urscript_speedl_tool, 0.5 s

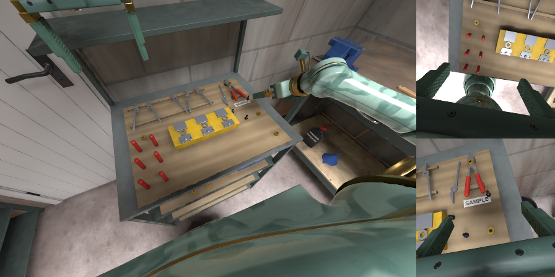R 237 351 455, -31 69 65, 91 1 42, 110. L -183 131 269, 0 100 0, 93 0 36, 110. Base. Camera 483, 0 83 56, 100 0 0

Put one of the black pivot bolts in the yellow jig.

speedl(in_tool([0.016, 0.001, 0.066, 0.15, -0.31, -0.31]), a=5) # right
rq_move(179) # right
speedl(in_tool([0.002, -0.071, 0.139, 0.00, 0.32, -0.03]), a=5) # left
rq_move(199) # left
set_base([0.000, 0.000, 0.000])
